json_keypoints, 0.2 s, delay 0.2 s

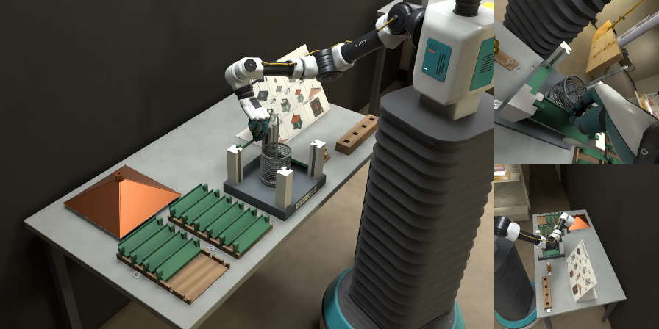R 407 -406 175, 17 8 -98, -26 97 3, 0, tips 15 40 124, 24 52 126, 6 54 125, -10 43 55, -22 42 51. Base. Camera 1303 949 1222, -43 -69 -58, -85 53 1
{"arm": {"points": [386.4, -414.9, 293.2, 409.2, -415.3, 175.0, 403.9, -396.0, 175.6], "thumb": [15.2, 39.8, 124.0], "index": [24.0, 52.1, 125.9], "middle": [6.5, 53.9, 124.9], "ring": [-10.0, 43.4, 55.4], "little": [-21.9, 42.2, 50.6]}, "base": [0.0, 0.0, 0.000]}

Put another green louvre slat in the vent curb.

{"arm": {"points": [393.6, -431.4, 244.5, 410.5, -416.4, 126.2, 405.4, -397.4, 129.6], "thumb": [17.5, 52.0, 119.4], "index": [21.9, 45.6, 123.8], "middle": [6.3, 48.5, 122.2], "ring": [-10.2, 43.7, 55.2], "little": [-21.3, 41.4, 51.2]}, "base": [-0.1, -0.2, 0.000]}
